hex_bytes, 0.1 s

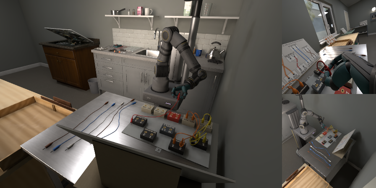R 197 373 619, -22 46 -86, -97 0 25, 1, tips 16 28 90, 16 47 92, 5 38 52. Base. Camera 621, 1 49 87, 100 -1 0

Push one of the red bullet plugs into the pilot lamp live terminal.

7477F485C8167F87E8FE6800800800800800800800800800800800800
